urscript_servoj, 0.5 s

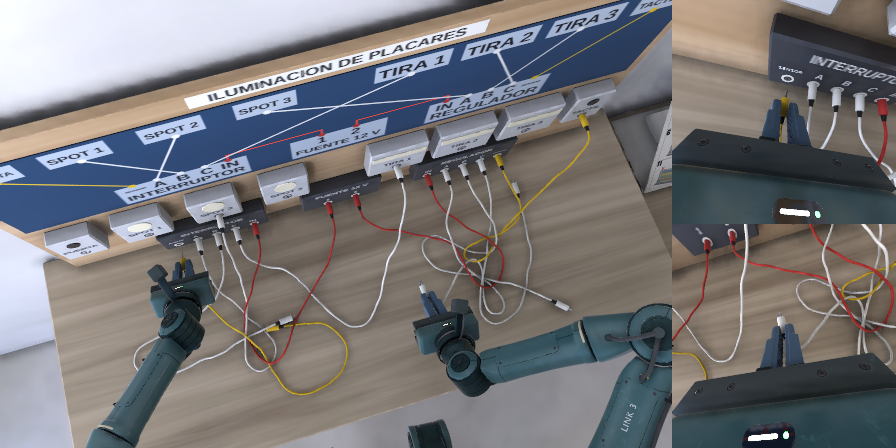R joints 113 40 -134 134 -149 69 114, 455 -168 80, 73 -1 -69, -1 -100 1, 6. L joints 101 46 -123 87 -128 36 70, 654 287 66, 71 0 -70, 0 -100 0, 10. Torso joints 349. Base. Camera 334 63 1269, 26 -8 -96, -27 -96 0
servoj([1.9657, 0.6996, -2.3388, 2.3426, -2.6000, 1.1975, 1.9972]) # right
rq_move(242) # right
servoj([1.7556, 0.7944, -2.1489, 1.5270, -2.2350, 0.6332, 1.2215]) # left
rq_move(231) # left
set_torso([0.349])
set_base([0.000, 0.000, 0.0000])

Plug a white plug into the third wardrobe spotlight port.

servoj([1.9270, 0.5029, -2.0767, 2.0714, -2.2967, 1.2054, 1.8141]) # right
rq_move(255) # right
servoj([1.7574, 0.7949, -2.1490, 1.5274, -2.2325, 0.6338, 1.2196]) # left
rq_move(242) # left
set_torso([0.348])
set_base([0.000, 0.000, 0.0002])
